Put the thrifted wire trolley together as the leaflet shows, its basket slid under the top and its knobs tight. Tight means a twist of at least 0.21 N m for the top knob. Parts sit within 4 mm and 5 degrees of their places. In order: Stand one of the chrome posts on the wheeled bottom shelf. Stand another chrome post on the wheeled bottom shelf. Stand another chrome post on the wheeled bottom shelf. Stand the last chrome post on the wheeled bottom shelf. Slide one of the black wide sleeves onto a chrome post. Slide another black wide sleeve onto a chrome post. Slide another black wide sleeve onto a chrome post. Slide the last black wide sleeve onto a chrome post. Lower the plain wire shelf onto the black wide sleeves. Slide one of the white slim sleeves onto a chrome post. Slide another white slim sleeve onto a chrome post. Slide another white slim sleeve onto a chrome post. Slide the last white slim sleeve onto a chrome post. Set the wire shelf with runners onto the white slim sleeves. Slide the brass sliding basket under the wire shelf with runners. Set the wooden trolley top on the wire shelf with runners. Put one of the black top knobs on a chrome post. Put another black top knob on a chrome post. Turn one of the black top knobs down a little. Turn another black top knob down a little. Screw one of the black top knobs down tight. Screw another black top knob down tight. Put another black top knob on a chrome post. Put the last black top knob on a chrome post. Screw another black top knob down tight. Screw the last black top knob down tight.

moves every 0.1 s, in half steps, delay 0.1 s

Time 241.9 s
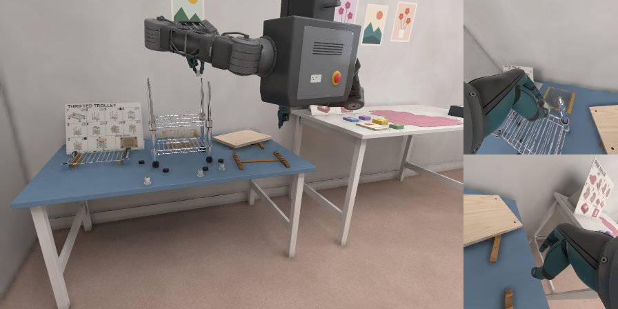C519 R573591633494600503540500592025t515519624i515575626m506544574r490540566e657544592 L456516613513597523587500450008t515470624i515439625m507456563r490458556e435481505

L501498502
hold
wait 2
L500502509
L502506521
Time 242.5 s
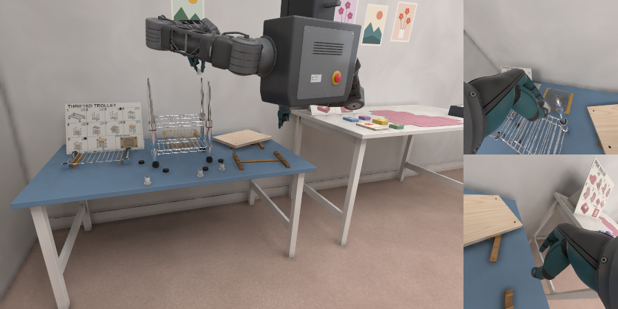C519 R573591633494600503540500592025t515519624i515575626m506544574r490540566e657544592 L457515614513597522586500449008t515470624i515439625m507456563r490458556e435480507

L504510537
L505510547502500499500
L503510544
L502508533
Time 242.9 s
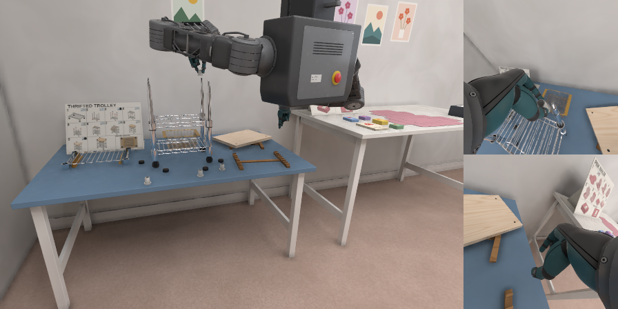C519 R574591633494600503540500592025t515519624i515575626m506544574r490540566e657544592 L457517620513597522586500449008t515470624i515439625m507456563r490458556e438481512

hold
hold
L500500500
hold
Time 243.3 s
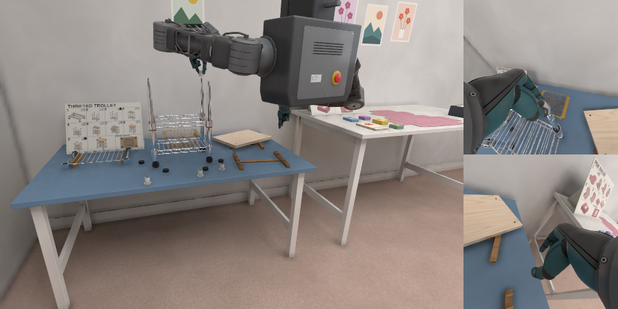C519 R573591633494600503540500592025t515519624i515575626m506544574r490540566e657544592 L457518624513596523586500449008t515470624i515439625m507456563r490458556e439482515

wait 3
L500504500
L500508500
L500512500
L498512501499500498500
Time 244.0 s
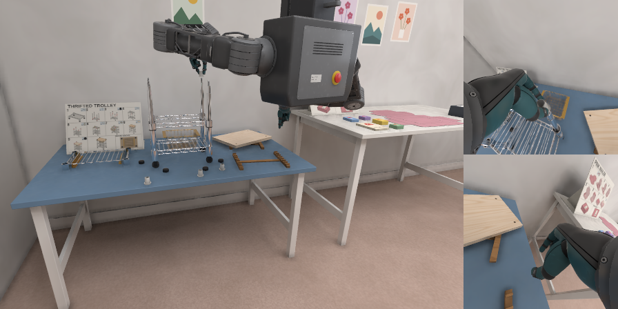C519 R573591633494600503540500592025t515519624i515575626m506544574r490540566e657544592 L457518624513596523586500449008t515470624i515439625m507456563r490458556e439482515

L496512502497500495500
L495512503496500493500
L495512503496500493500
L495512503495500491500
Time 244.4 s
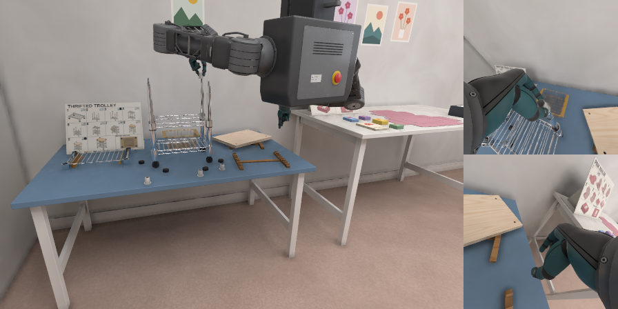C519 R573591633494600503540500592025t515519624i515575626m506544574r490540566e657544592 L457521625516596522586497449008t515470624i515439625m507456563r490458556e439483516

L496510505495500491500
L494510506495500491500
L496510505495500491500e504500507
L495512503496500493500e502500504
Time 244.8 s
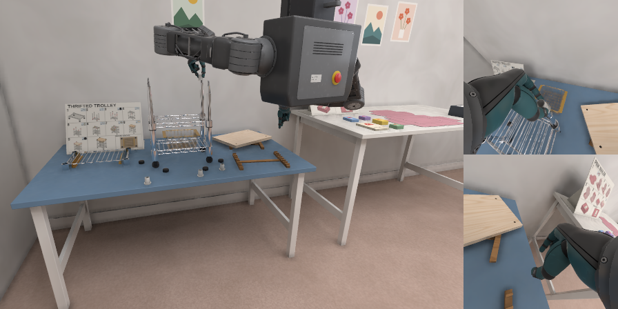C519 R573591633494600503540500592025t515519624i515575626m506544574r490540566e657544592 L456523625522596518586490449008t515470624i515439625m507456563r490458556e440485516

L496512502495500496500
L496512500495500496500
L496510502
L498508501498500496500
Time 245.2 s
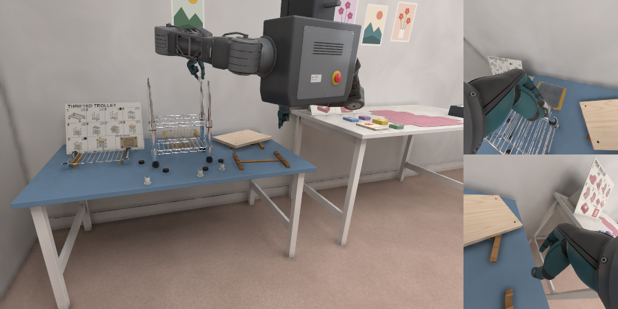C519 R573591633494600503540500592025t515519624i515575626m506544574r490540566e657544592 L455525626526595515585485450008t515470624i515439625m507456563r490458556e440485517

L498508501
L498506501498500496500
L500508500
L505506497505500504500
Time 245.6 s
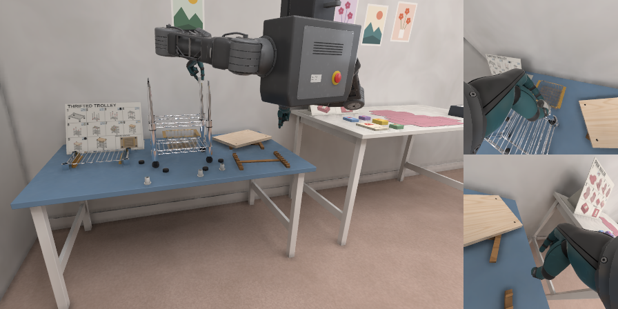C519 R573591633494600503540500592025t515519624i515575626m506544574r490540566e657544592 L455527626528595514585483450008t515470624i515439625m507456563r490458556e440486518

L510504493510500515500
L511504492513500520500
L512506493511500521500
L509506495508500516500
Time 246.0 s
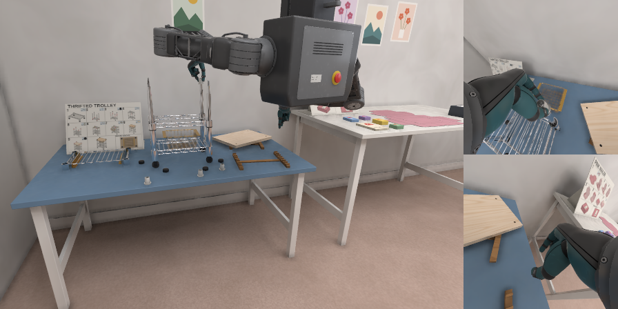C519 R573591632494600503540500592025t515519624i515575626m506544574r490540566e657544592 L456528625520596519586492449008t515470624i515439625m507456563r490458556e439486516

L505502497505500509500
hold
hold
L500510500
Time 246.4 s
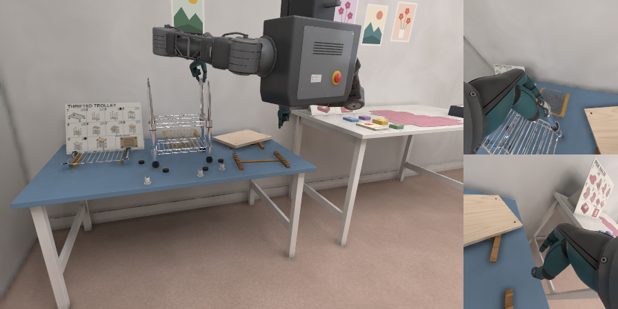C519 R573591633494600503540500592025t515519624i515575626m506544574r490540566e657544592 L457529624513596523586500449008t515470624i515439625m507456563r490458556e439486515

L500520500
L500530500
L500528500e499504498
L500522500
